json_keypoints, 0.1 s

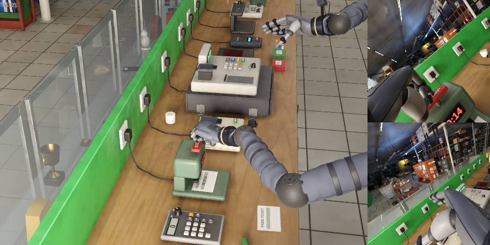R 466 -272 529, 82 31 -48, 45 -87 20, 96, tips 15 -12 123, 21 106 124, 4 106 125, -13 107 122, -28 104 102. L 695 -90 193, 52 -27 -81, -73 37 -58, 0, tips 22 -44 81, 17 -47 124, 6 -43 74, -10 -40 66, -22 -38 60. Camera 452 1442 1143, 16 -86 -49, -98 -18 -1
{"right": {"points": [367.3, -309.9, 586.3, 439.8, -221.9, 517.2, 491.8, -323.0, 540.4], "thumb": [14.9, -12.0, 123.1], "index": [21.1, 105.6, 124.2], "middle": [3.9, 106.3, 125.3], "ring": [-12.6, 106.7, 121.6], "little": [-28.1, 104.3, 102.2]}, "left": {"points": [633.4, -58.3, 290.3, 688.2, -86.7, 187.0, 702.7, -94.0, 198.6], "thumb": [21.6, -44.0, 80.6], "index": [17.2, -47.5, 124.4], "middle": [6.0, -43.5, 74.0], "ring": [-9.9, -40.4, 66.0], "little": [-22.0, -38.4, 59.6]}}

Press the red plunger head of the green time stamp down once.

{"right": {"points": [366.5, -309.3, 586.9, 439.0, -221.4, 517.8, 491.0, -322.5, 541.1]}, "left": {"points": [633.7, -57.8, 317.3, 688.2, -85.7, 213.7, 702.8, -93.1, 225.2], "thumb": [21.5, -44.0, 80.6], "index": [17.4, -45.4, 124.0], "middle": [6.0, -43.7, 74.4], "ring": [-9.7, -40.2, 66.6], "little": [-22.0, -38.4, 59.5]}}
